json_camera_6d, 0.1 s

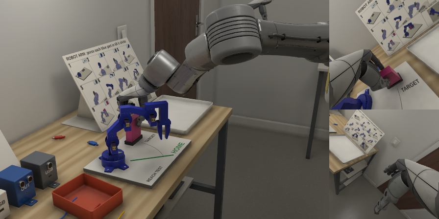R 399 -370 1618, 0 93 36, -98 -8 19, 104, tips 9 -10 133, 25 112 135, 6 113 135, -11 113 131. L -102 40 1167, -2 93 37, 90 18 -40, 11, tips 16 -32 134, 17 -70 135, 7 -48 68, -11 -47 60. Camera 545, 0 -93 -36
{"right": {"position": [0.399, -0.370, 1.618], "rotation": [-0.210, 0.356, -0.911, -0.978, -0.079, 0.194], "gripper": 0.104, "thumb": [0.009, -0.010, 0.133], "index": [0.025, 0.112, 0.135], "middle": [0.006, 0.113, 0.135], "ring": [-0.011, 0.113, 0.131]}, "left": {"position": [-0.102, 0.040, 1.167], "rotation": [0.434, -0.322, 0.841, 0.901, 0.180, -0.396], "gripper": 0.011, "thumb": [0.016, -0.032, 0.134], "index": [0.017, -0.070, 0.135], "middle": [0.007, -0.048, 0.068], "ring": [-0.011, -0.047, 0.060]}}

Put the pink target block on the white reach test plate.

{"right": {"position": [0.399, -0.370, 1.617], "rotation": [-0.210, 0.355, -0.911, -0.978, -0.079, 0.194], "gripper": 0.104, "thumb": [0.009, -0.010, 0.133], "index": [0.025, 0.112, 0.135], "middle": [0.007, 0.113, 0.135], "ring": [-0.011, 0.113, 0.131]}, "left": {"position": [-0.102, 0.040, 1.167], "rotation": [0.434, -0.322, 0.841, 0.901, 0.180, -0.396], "gripper": 0.017, "thumb": [0.014, -0.025, 0.134], "index": [0.016, -0.078, 0.135], "middle": [0.007, -0.048, 0.071], "ring": [-0.011, -0.046, 0.063]}}
